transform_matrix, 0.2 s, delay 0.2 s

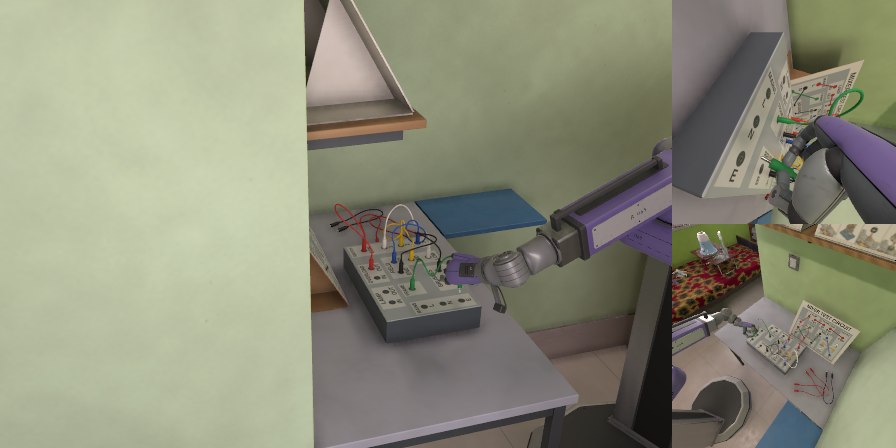R 495 -291 918, -58 -54 -61, 67 -74 0, 0, tips 18 37 105, 20 56 103, 7 32 70, -8 29 65, -17 31 57. Base. Camera 1702 817 1928, -53 -71 -47, -80 60 0
matrix: 0.453 0.674 -0.584 0.495 0.408 -0.739 -0.536 -0.291 -0.793 0.005 -0.609 0.918; gripper: 0.000; thumb: 0.018 0.037 0.105; index: 0.020 0.056 0.103; middle: 0.007 0.032 0.070; ring: -0.008 0.029 0.065; little: -0.017 0.031 0.057
base: 0.000 0.000 0.000

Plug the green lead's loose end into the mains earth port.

matrix: 0.459 0.642 -0.614 0.483 0.384 -0.767 -0.514 -0.289 -0.801 0.000 -0.599 0.906; thumb: 0.020 0.056 0.091; index: 0.023 0.041 0.092; ring: -0.008 0.029 0.063; little: -0.016 0.032 0.058
